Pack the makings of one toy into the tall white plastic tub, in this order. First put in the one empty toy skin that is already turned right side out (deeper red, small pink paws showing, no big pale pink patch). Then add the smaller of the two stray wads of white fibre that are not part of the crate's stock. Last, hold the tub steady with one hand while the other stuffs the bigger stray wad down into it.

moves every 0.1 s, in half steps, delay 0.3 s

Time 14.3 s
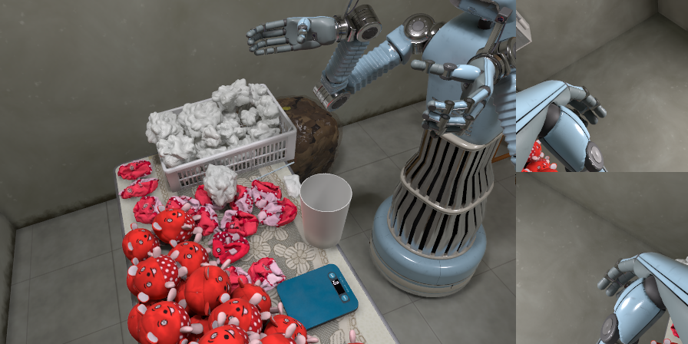C546 R500617471454485412411512544108t516523626i525655627m507655627r489656622l472656603e542690517 L562602391402483510510500600108t516477626i525345627m507345627r489344622l472344603e637671390

hold
R500506500e511516479 L500506500e479520510
R498520499e529542443 L498520499e445556527
R495538497e541562422 L495538497e424582537
R495550497e545568418 L493552496501500498500e420590544
R498552499500500500500e546564425 L498552499e426586545
R502546501e537552438 L501544503e438570538
R503538502e528542444 L501538503e444558533
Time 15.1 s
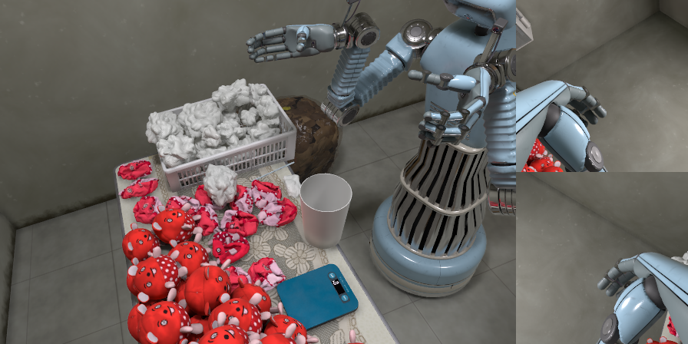C546 R499625471455486412411512544108t516523626i525655627m507655627r489656622l472656603e550702502 L561611390402484510510499599108t516477626i525345627m507345627r489344622l472344603e623687398

R502536501e526536445 L502536501e444552533
R502534501e530532441 L503534502e440548538
R505526503e531522439 L504524505499500502500e435536542
R507510504499502502500e529504443 L506508506e440516542
Re523494465 Le462502530
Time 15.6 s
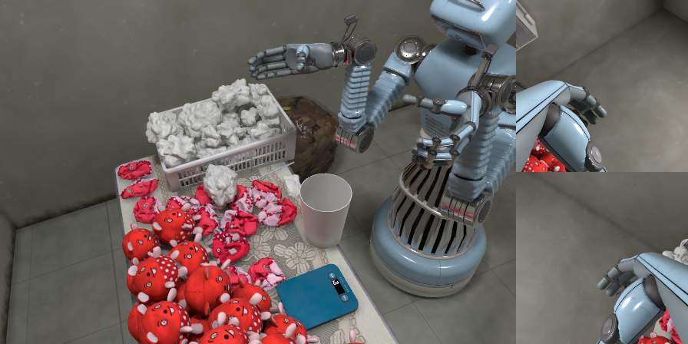C546 R499637471455486412411512544108t516523626i525655627m507655627r489656622l472656603e559714486 L561623390402484510510500599108t516477626i525345627m507345627r489344622l472344603e606704408

hold
hold
hold
R500500500
hold
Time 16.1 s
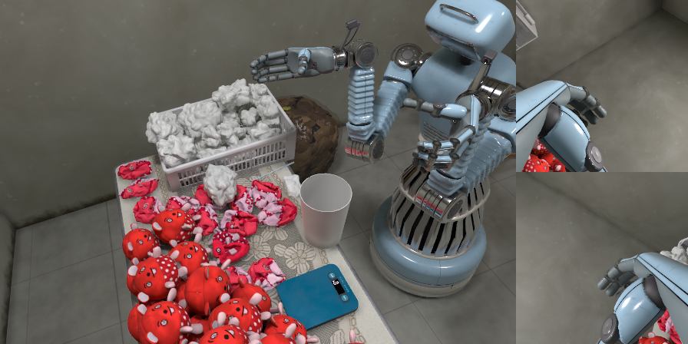C546 R500638472454485412411512544108t516523626i525655627m507655627r489656622l472656603e563714478 L562623391402483510510500599108t516477626i525345627m507345627r489344622l472344603e597705414

Rr499486504l500496503
Rr499447499l502470515
Ri501500500r501419473l507425506
Rr501429450l508414470
Rr502464459l506443445
Rr501490476l501482459
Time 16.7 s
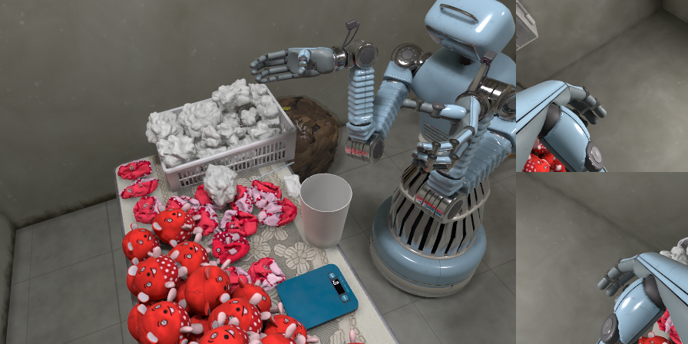C546 R500638471454485412411512544108t516523626i525655627m507655627r488618625l473635615e563714478 L562624391402483510510500599108t516477626i525345627m507345627r489344622l472344603e598705414

Rr501498492l501498485
Rr501499495l501501495
hold
Rl501500497 Lt500502499i500497498m500499499
Lt500505499i500492496m500494497r500497498l500499499
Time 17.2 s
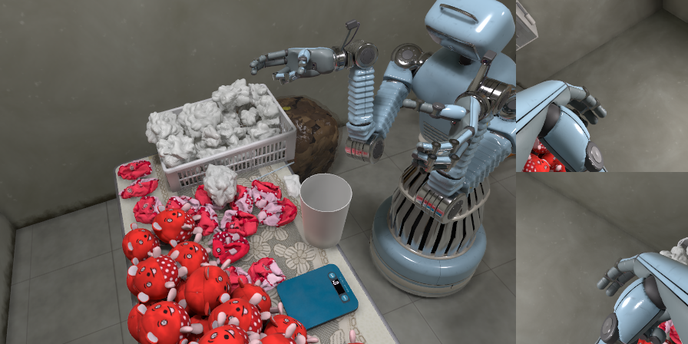C546 R500638471454485412411512544108t516523627i526655627m507655627r490564574l479560567e563714478 L562624391402483510510500599108t516477626i525345627m507345627r489344622l472344603e598705414

Lt500511496i500488493m500489494r500491495l500495495
Rl501500499 Lt500513493i500489492m500487492r500488493l500493493
Lr500489493l499490489
Lr500493495l499492491
Lt500502498
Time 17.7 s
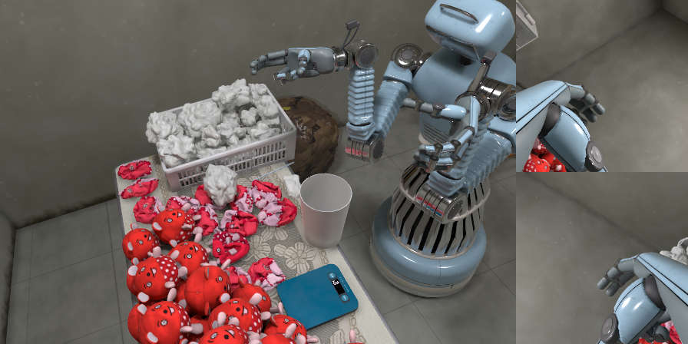C546 R500638471454485412411512544108t516523626i526655627m507655627r491563572l479560563e563714478 L562624391402483510510500599108t516484624i525335622m507337623r489338619l472342601e598705414

Li500499500
R500504496t500505500i500495500m500495500 L502502501t501500500i500500501m500501500r500501500l500499499
R495520482502502508500e497542531 L502518504498504496500t500499500
R487540465506504516500t500505500i500495500m500495500e489578566 L503536507496510491500i500501501
R478560448509506520500t500501500i500499500m500499500e489594592 L500554507496516488500
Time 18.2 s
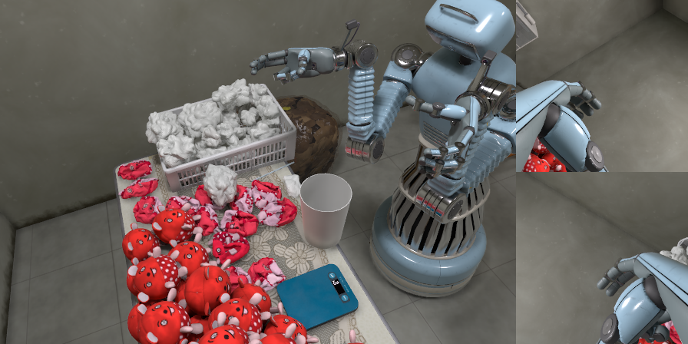C546 R500638471454485412411512544108t516523626i526655627m507655627r491563572l480561563e564715478 L562624391402483510510500599108t516491619i525330618m507330618r488329613l472334592e598706414

R475570439510504525500t500503500i500498500m500498500r500500498l501500499e487590610 L501564510495518485500
R473576435513502525500t500501500i499500500m501500500r499500500l501500500e481570616 L502568511495518482500t500501499
R469580437514498523500t500502500i500498500m500498500r500500499l500500499e477546606 L501568510495518482500
R466578442516494520500t499500500i500499500m500499500r500500501l501500500e488532582 L501568510495518482500
R460578444518492516500t500503500i500498500m500498500r500500499l501500499e499524557 L499568509495518482500
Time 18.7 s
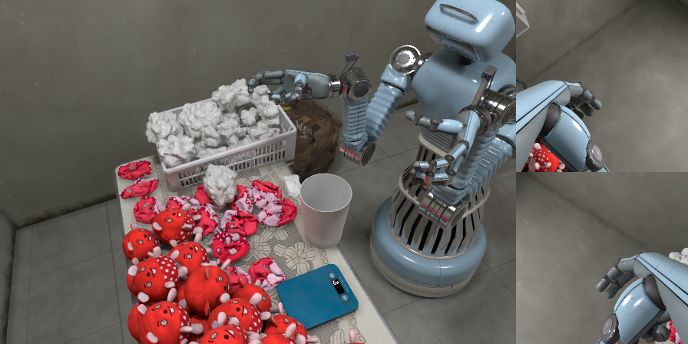C546 R495652459453484413413493549103t516529626i526649627m507649627r491563571l480561562e560736503 L562637394403494522522502597108t516489620i525331619m507331618r488330613l472334592e604717414

R457576449520490513500t500501500i500499500m500499500r500500501l501500500e495514544 L501568510495520482500
R452574453522488510500t500502500i500498500m500498500r500500499l500500499e486504544 L501568510495520482500
R447572457525484506500t500499500i501500500m500499500r500500501l500500501 L499568509495518482500e559542490
R444570462528480501500i500501500 L499568509495518482500e583540474
R444572465531480496500i500501500m500501500 L499570509495518482500e581536481
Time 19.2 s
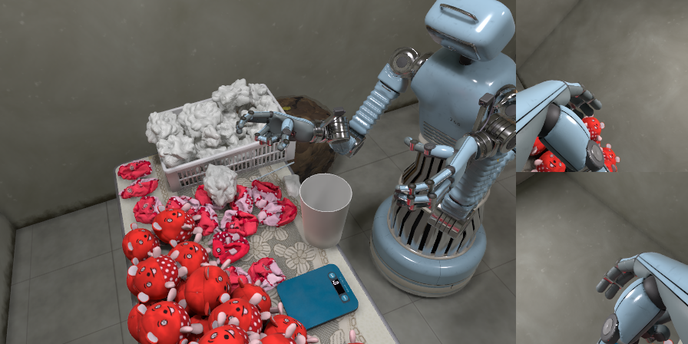C546 R484675442460492409413471540099t516531626i525647627m507647627r491563571l480561562e558742519 L562658397409511539540502592108t516489620i525331619m507331618r488330613l472334592e613730417

R448572467530482493500l501500500 L501568510495518482500
R453576470531486489500 L500568512495518482500
R458578469532490487500 L499570509495518482500
R461580468533494485500e462456504 L498570511495520482500
R466582469532496483500 L498568511495520482500
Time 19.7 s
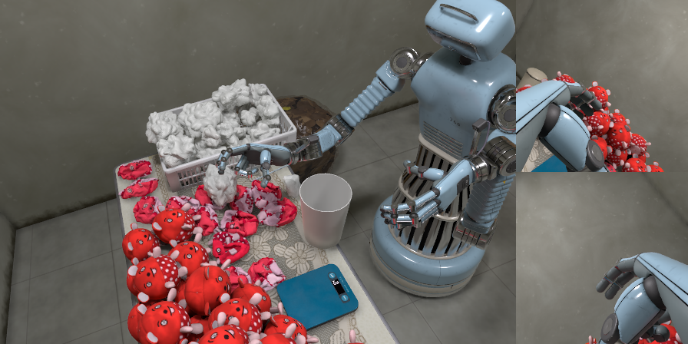C546 R471697431477517404408465515100t516531626i526647627m507647627r491563572l479561563e548735529 L562677401420528553555499583108t516489620i525331619m507331618r488330613l472334592e632740415

R469582471533498481500 L498568511495518482500
R473580471531500482500 L499568509495518482500
R479574473528502482500 L499564509496516483500
R483566475527502484500 L497558508495514485500
R487550480522502488500 L497546508496512488500
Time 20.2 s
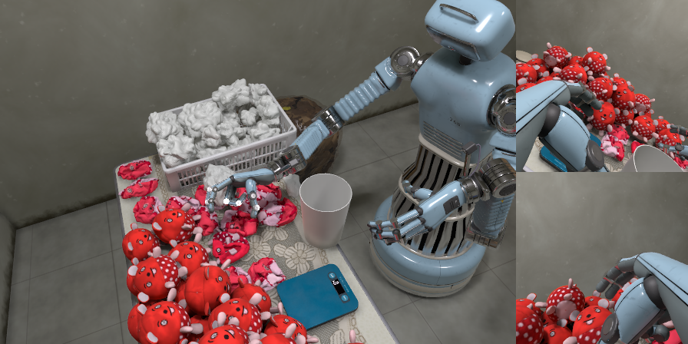C546 R462723423487548413403478502100t516531626i526647627m507647627r491563572l479561563e540725525 L562698404437543565569492572108t516489620i525331619m507331618r488330613l472334592e642746418

R491536487515502491500e493476474 L498532506498508492500
R497516493509502494500 L500516504
L502504501498502499500
hold
hold
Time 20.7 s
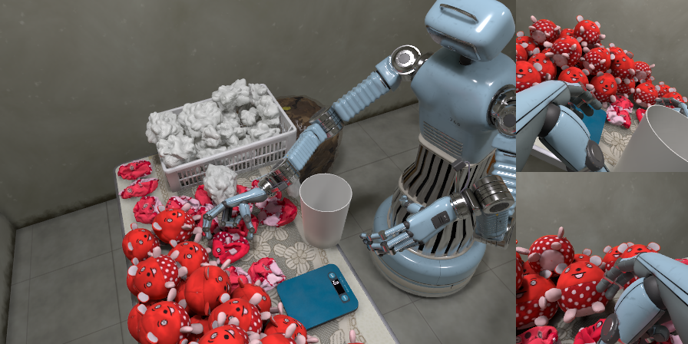C546 R458739418493565424401490500100t516531626i526647627m507647627r491563572l479561563e539719517 L562711406450552570575486564108t516489620i525331619m507331618r488330613l472334592e647748420

hold
hold
L502496501
hold
hold
R500504500i500499500m500499500 L496502502502500501500
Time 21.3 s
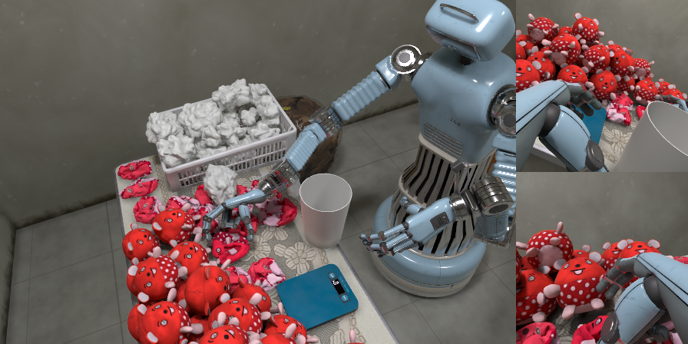C546 R458739418493565425400490501100t516531626i526647627m507647627r491563572l479561563e539719517 L562711406450552569576487564108t516489620i525331619m507331618r488330613l472334592e647748419

R501528506499502502500t500504503i500488500m500488500 L479516503505500508500
R502552508t500511501 L459534505506500516500
R500552507t500512500i500488500m500488500 L441548510509500523500
R501536503i500488500m500488500 L429554514510500525500e509530565
R501524503i500488500m500488500 L431552522509500523500e523520538
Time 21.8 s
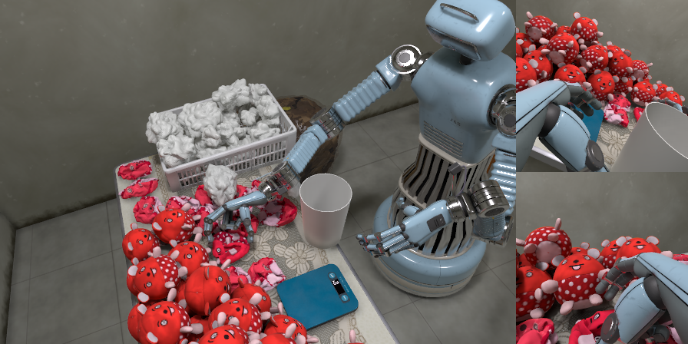C546 R458745419492565425401489501086t516535629i526637627m507638627r491563572l479561563e540722517 L557714407448547571577489563108t516489620i525331619m507331618r488330613l472334592e646751425

R500512500t500504499i500488500m500488500 L437548531507500519500e525512521
R502504501500502500500t500509500i500488500m500488500 L446538539504500512500e513508517
Rt500512500i500488500m500488500 L454528542e503504514
Rt500512500i500488500m500488500 L461520542e501502506
Rt500512499i500489500m500488500 L470516540e502502501
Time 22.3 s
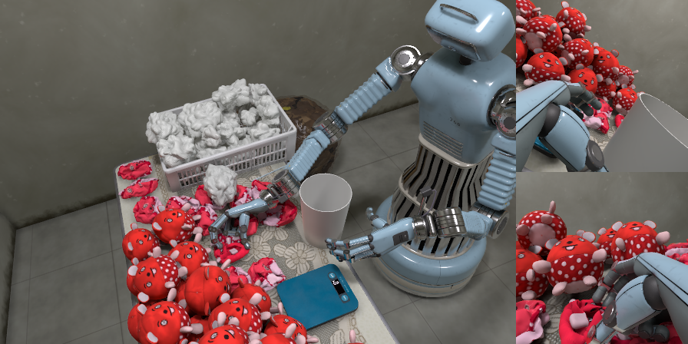C546 R458750419491565425401489502058t516545628i526619627m507620627r491563572l480561563e542725516 L539727414442532575579499562108t516489620i525331619m507331618r488330613l472334592e650756435

Rt500512499i500495500m500495500 L477514533e500502500
Rt500512499i500496500m500495500 L483510523e500500500
Rt500510501m500496500 L491504511
Rt500508501m500499500
R500502500t500502499i499495499m500495499r499500498l501500498
